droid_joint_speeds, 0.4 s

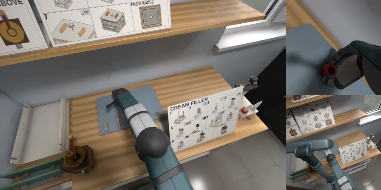R joints -97 72 51 20 0, -43 759 29, 0 0 -100, -11 99 0, 32, tips 15 23 124, 21 70 125, 4 70 125. Torso joints 706. Base. Head 72 54. Camera -37 243 787, 18 55 -81, 95 -31 0

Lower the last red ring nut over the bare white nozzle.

[0.01, -0.40, 0.33, 0.07, 0.00, 0.82, -0.002, 0.003, 0.000, 0.001, -0.003, 0.000, 0.000, 0.000, 0.000, 0.000, 0.000, 0.000, 0.000, 0.00, 0.00]
